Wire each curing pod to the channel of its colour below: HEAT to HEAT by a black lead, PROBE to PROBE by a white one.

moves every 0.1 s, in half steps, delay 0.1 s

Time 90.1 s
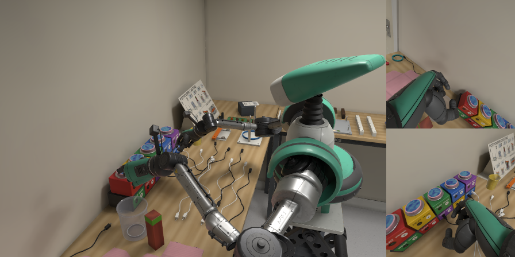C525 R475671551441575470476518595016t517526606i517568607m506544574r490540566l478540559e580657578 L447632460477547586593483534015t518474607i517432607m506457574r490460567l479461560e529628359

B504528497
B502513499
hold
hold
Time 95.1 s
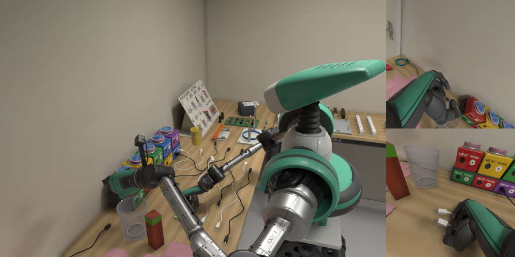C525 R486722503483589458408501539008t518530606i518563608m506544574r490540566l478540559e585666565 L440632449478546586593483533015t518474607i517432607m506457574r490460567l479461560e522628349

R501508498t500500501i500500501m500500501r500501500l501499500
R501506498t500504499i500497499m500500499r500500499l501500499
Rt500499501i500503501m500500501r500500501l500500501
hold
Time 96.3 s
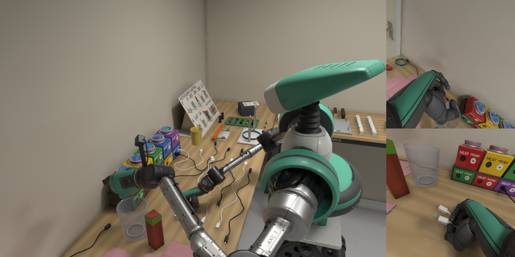C525 R486724503483589458408500539000t518536606i519555608m506544574r490540566l479539560e585667564 L440632449478546586593483533015t518474607i517432607m506457574r490460567l479461560e522628349

Rt501511494i502489493m500500497r500500497
Rm500500497l501500497
Rt500506497i500494497m500500497r500500497
Rt501505498i498496498m500500497r500500497l501501498
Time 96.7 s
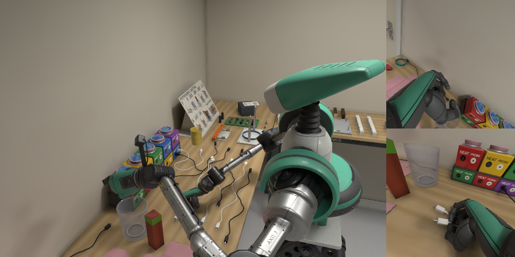C525 R487724503483589458408500539000t518538605i522552607m507544571r490540563l479539557e585667564 L440632449478546586593483533015t518474607i517432607m506457574r490460567l479461560e522628349

Ri498495498m500500497r500500497l501501498
Rt501506497i501493497m500500497r500500497l500500498
Rt501508496i501492496m500500497r500500497l500500498
R500498500t502510495i502490494m500500497l500500498
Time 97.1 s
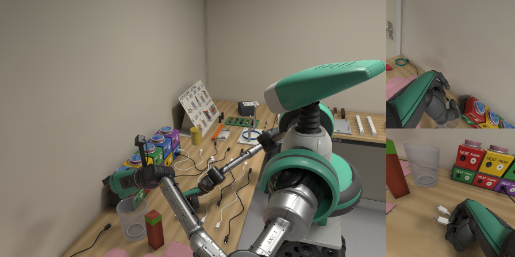C525 R486724503483589458408500539000t517537606i520553608m507544567r490540560l479540554e585667564 L440632449478546586593483533015t518474607i517432607m506457574r490460567l479461560e522628349

R500480500500502500500t502512494i502489493m500500497r500501498l500501498
R500460500500506500500t501511494i502490494r500501498l500501498
R500454500496518498500t501507497i501494497m500501498
R502456501495530497500t501506497r499501499l500501499
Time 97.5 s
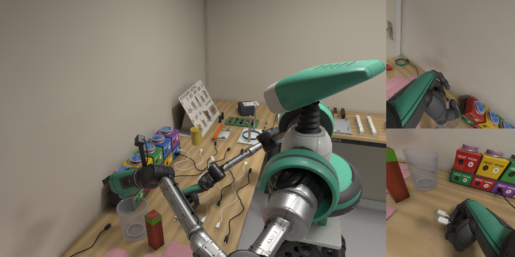C525 R486719503481589459409501542000t517537606i519553607m507544564r490541557l479541552e585666565 L440632449478546586593483533015t518474607i517432607m506457574r490460567l479461560e522628349

R503458499493536496500t501507497
R501460498494538495500r500501499e485510486
R501460498494538495500t502509496i502492496r500502499e479508485
R501458498496536495500t502510495i502491495
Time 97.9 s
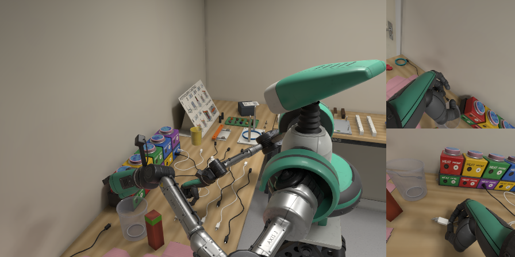C525 R487710503474588460424506565000t517537606i519553608m507545563r490542556l478542551e584668562 L440632449478546586593483533015t518474607i517432607m506457574r490460567l479461560e522628349

R502458496494536495500t502511494i502489494
R503460499494538495500t502513493i500489493
R503460499494538495500t503514492i503487492
R501460498494536495500
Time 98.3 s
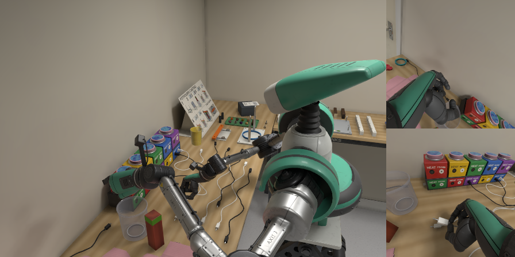C525 R487701503467587465445512583000t517538607i519552608m507545563r490543556l478542551e579671557 L440632449478546586593483533015t518474607i517432607m506457574r490460567l479461560e522628349

R501458498496534495500
R501458498496530495500e462498474
R501460498497520496500
R500464500t502513493i502489493
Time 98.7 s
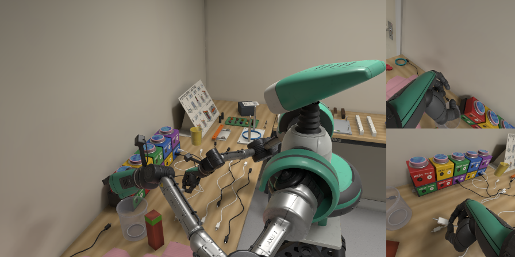C525 R487692503462587470466517593000t517538607i519552608m507545563r490543556l478542551e572672551 L440632449478546586593483533015t518474607i517432607m506457574r490460567l479461560e522628349

R500478500t502509496i502493496
R500492500t502507496i501494496
hold
hold
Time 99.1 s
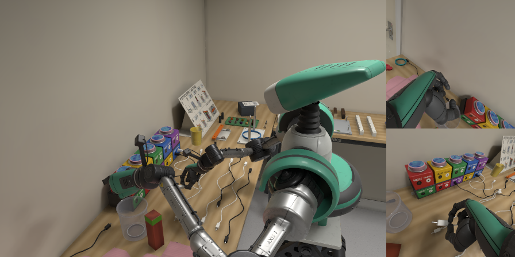C525 R487688503462588471468517593000t516537607i520552608m507545563r490543556l478542551e569671550 L440632449478546586593483533015t518474607i517432607m506457574r490460567l479461560e522628349

hold
hold
hold
hold
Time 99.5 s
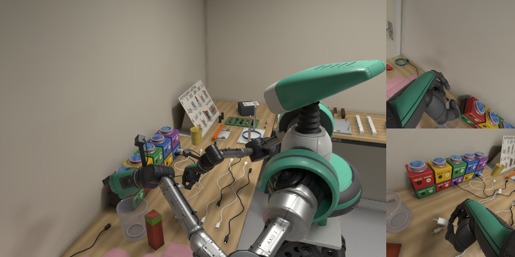C525 R487688503462588471468517593000t516537607i519552608m507545563r490543556l478542551e569671550 L440632449478546586593483533015t518474607i517432607m506457574r490460567l479461560e522628349

hold
hold
hold
hold
